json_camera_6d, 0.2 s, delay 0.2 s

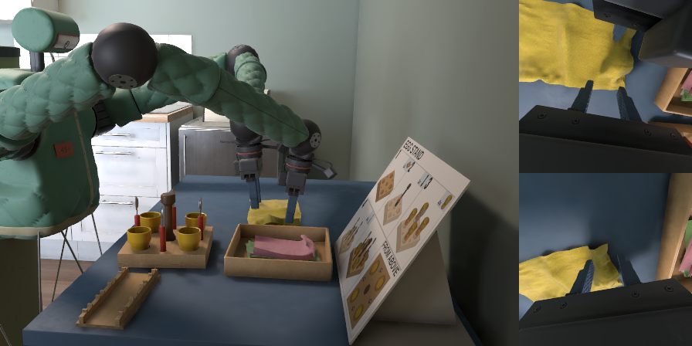R 79 109 1284, -15 96 23, -10 22 -97, 43. L -10 75 1313, 11 97 20, -10 22 -97, 43. Base. Camera 419, 2 -98 -22
{"right": {"position": [0.079, 0.109, 1.284], "rotation": [0.984, 0.168, -0.063, -0.100, 0.217, -0.971], "gripper": 0.043}, "left": {"position": [-0.010, 0.075, 1.313], "rotation": [0.988, -0.091, -0.124, -0.102, 0.215, -0.971], "gripper": 0.043}, "base": [0.000, 0.000, 0.000]}

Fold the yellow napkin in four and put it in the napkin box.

{"right": {"position": [0.081, 0.095, 1.283], "rotation": [0.984, 0.164, -0.073, -0.108, 0.213, -0.971], "gripper": 0.043}, "left": {"position": [0.011, 0.054, 1.363], "rotation": [0.992, -0.057, -0.117, -0.102, 0.210, -0.972], "gripper": 0.043}, "base": [0.000, 0.000, -0.001]}
